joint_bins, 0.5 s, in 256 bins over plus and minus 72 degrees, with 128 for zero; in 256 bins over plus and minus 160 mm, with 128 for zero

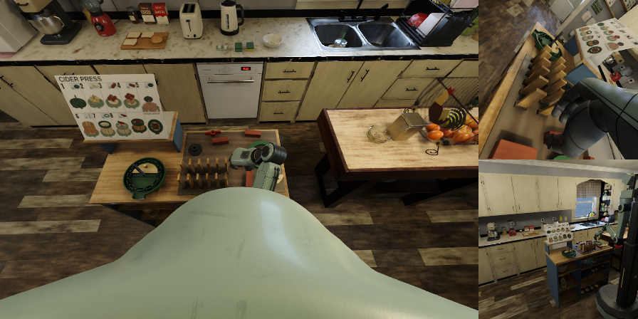R joints 18 1 116 38 -102 -80, 493 0 981, 20 -6 -98, 31 95 1, 33, tips 19 30 149, 31 82 150, 8 82 150, -13 48 79. Torso joints 780. Base. Camera 96 2 1743, 50 1 -87, 3 -100 0

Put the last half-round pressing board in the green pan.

156 133 110 133 125 95 73 128 128 128 128 128 128 128 128 128 128 128 128 128 128 128 128
